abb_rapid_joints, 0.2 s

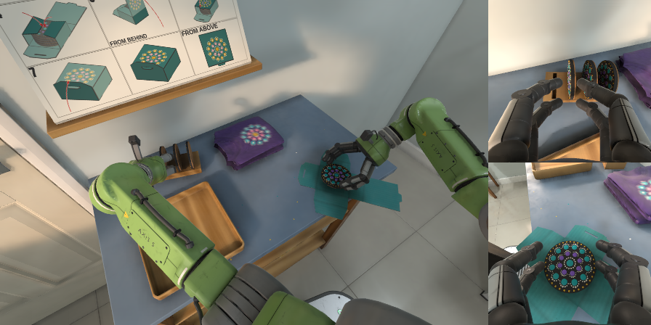R joints 15 5 5 84 93 -126 38, 459 -112 850, 4 75 -67, 100 -5 0, 81, tips 18 -49 147, 18 48 147, -18 50 146, -18 -50 146. L joints 32 5 20 71 56 -71 63, 632 387 895, 75 -14 -65, -14 -99 5, 21, tips 18 18 146, 18 -19 146, -18 -19 146, -18 19 146. Torso joints 780. Base. Camera 159 273 1399, 60 -19 -77, -32 -95 -2
T_ROB_R: MoveAbsJ [15.4,4.5,4.7,83.8,92.7,-126.4,38.4], vmax, fine, tool0;
T_ROB_R: g_MoveTo 81.1;
T_ROB_R: Set_thumb [18.4,-48.8,146.9];
T_ROB_R: Set_index [18.4,48.3,146.6];
T_ROB_R: Set_middle [-18.4,50.2,146.4];
T_ROB_R: Set_ring [-18.4,-49.9,146.4];
T_ROB_L: MoveAbsJ [31.9,5.1,20.3,70.6,55.9,-71.3,63.4], vmax, fine, tool0;
T_ROB_L: g_MoveTo 21.1;
T_ROB_L: Set_thumb [18.4,18.4,146.3];
T_ROB_L: Set_index [18.4,-18.7,146.4];
T_ROB_L: Set_middle [-18.4,-18.8,146.3];
T_ROB_L: Set_ring [-18.4,18.7,146.3];
Set_torso [780.1];
Set_base [0.0,0.0,0.0];

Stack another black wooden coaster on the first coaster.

T_ROB_R: MoveAbsJ [15.3,5.4,3.3,81.8,90.6,-123.6,35.0], vmax, fine, tool0;
T_ROB_R: g_MoveTo 81.5;
T_ROB_R: Set_thumb [18.4,-48.9,146.9];
T_ROB_R: Set_index [18.4,48.2,146.7];
T_ROB_R: Set_middle [-18.4,32.7,146.3];
T_ROB_R: Set_ring [-18.4,-31.9,146.4];
T_ROB_L: MoveAbsJ [27.8,4.3,19.2,70.9,47.6,-62.5,65.5], vmax, fine, tool0;
T_ROB_L: g_MoveTo 20.6;
T_ROB_L: Set_thumb [18.4,17.7,146.2];
T_ROB_L: Set_index [18.4,-18.4,146.3];
T_ROB_L: Set_middle [-18.4,-18.4,146.2];
Set_base [0.0,-0.2,0.0];
